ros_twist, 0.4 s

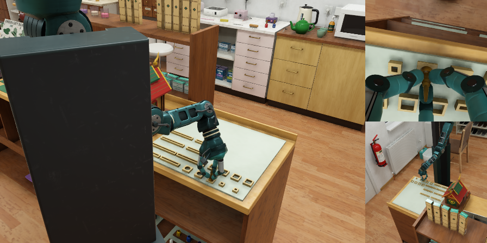R 152 -446 889, 0 -1 -100, 99 15 0, 9, tips 0 -13 152, 11 7 152, -11 6 152. Base. Camera -599 68 1627, 77 -40 -50, -45 -89 2

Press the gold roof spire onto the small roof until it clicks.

twist: {linear: {x: 0.004, y: -0.001, z: 0.031}, angular: {x: 0.00, y: 0.00, z: 0.00}}
gripper: {position: 0.000}
thumb: {thumb_x: 0.000, thumb_y: -0.002, thumb_z: 0.002}
index: {index_x: 0.002, index_y: 0.003, index_z: 0.003}
middle: {middle_x: -0.002, middle_y: 0.001, middle_z: 0.002}
cmd_vel: {linear: {x: 0.000, y: 0.000}, angular: {z: 0.000}}
